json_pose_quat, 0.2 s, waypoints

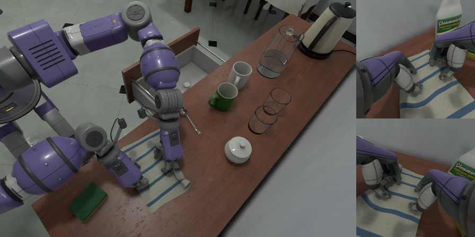R 541 197 855, 7 33 -94, 98 -19 0, 22, tips 15 21 124, 15 73 125, 6 44 74, -10 40 67. L 555 267 859, -9 -32 -94, -97 26 0, 22, tips 15 -21 125, 15 -72 126, 6 -44 75, -10 -41 66. Camera 728 101 1545, -32 41 -85, 70 71 8
{"right": {"position": [0.541, 0.197, 0.855], "rotation": [0.107, -0.759, -0.629, -0.132], "gripper": 0.022, "thumb": [0.015, 0.021, 0.124], "index": [0.015, 0.073, 0.125], "middle": [0.006, 0.044, 0.074], "ring": [-0.010, 0.040, 0.067]}, "left": {"position": [0.555, 0.267, 0.859], "rotation": [0.135, 0.600, -0.782, 0.104], "gripper": 0.022, "thumb": [0.015, -0.021, 0.125], "index": [0.015, -0.072, 0.126], "middle": [0.006, -0.044, 0.075], "ring": [-0.010, -0.041, 0.066]}}

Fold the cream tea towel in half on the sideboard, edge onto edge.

{"right": {"position": [0.541, 0.198, 0.851], "rotation": [0.107, -0.759, -0.628, -0.130], "gripper": 0.024, "thumb": [0.015, 0.019, 0.124]}, "left": {"position": [0.553, 0.267, 0.856], "rotation": [0.135, 0.600, -0.781, 0.105], "thumb": [0.015, -0.021, 0.124], "middle": [0.006, -0.043, 0.074]}}
